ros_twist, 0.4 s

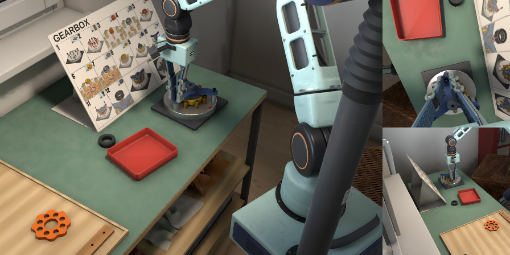R 562 -43 90, 0 0 -100, 96 29 0, 15. Base. Camera -346 660 903, 59 -50 -63, -62 -78 4

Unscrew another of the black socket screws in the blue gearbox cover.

twist: {linear: {x: 0.001, y: 0.001, z: -0.001}, angular: {x: 0.01, y: 0.00, z: -2.19}}
gripper: {position: 0.015}
cmd_vel: {linear: {x: 0.000, y: 0.000}, angular: {z: 0.000}}
